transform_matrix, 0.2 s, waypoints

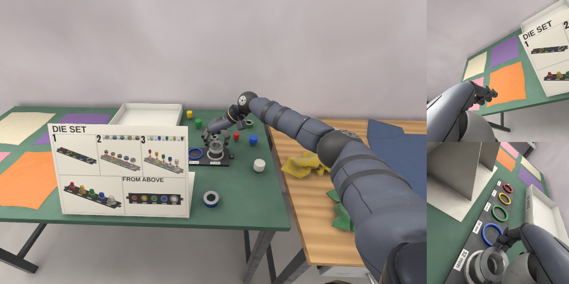R 661 -235 76, 0 0 -100, 46 89 0, 50, tips 15 15 124, 24 80 125, 6 80 126, -10 43 56, -22 42 51. L 455 435 333, 0 0 -100, -100 0 0, 96, tips 15 12 123, 21 -106 124, 4 -106 125, -13 -107 122, -28 -104 102. Base. Head -20 42. Camera 129 -29 604, 70 -25 -67, -34 -94 0
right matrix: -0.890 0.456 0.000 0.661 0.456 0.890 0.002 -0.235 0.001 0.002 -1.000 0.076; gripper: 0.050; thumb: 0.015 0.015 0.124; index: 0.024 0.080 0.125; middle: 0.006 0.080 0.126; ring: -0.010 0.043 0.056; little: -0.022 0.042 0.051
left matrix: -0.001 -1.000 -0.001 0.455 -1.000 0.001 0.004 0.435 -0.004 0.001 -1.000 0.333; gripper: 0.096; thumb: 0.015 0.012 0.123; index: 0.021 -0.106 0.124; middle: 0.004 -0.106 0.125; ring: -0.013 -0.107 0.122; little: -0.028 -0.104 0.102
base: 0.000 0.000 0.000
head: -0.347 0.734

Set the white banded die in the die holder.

right gripper: 0.035; thumb: 0.017 0.044 0.117; index: 0.022 0.066 0.123; middle: 0.006 0.066 0.122; ring: -0.010 0.043 0.055; little: -0.021 0.042 0.051
left matrix: -0.001 -1.000 -0.001 0.454 -1.000 0.001 0.004 0.435 -0.004 0.001 -1.000 0.333
base: 0.000 0.000 0.001
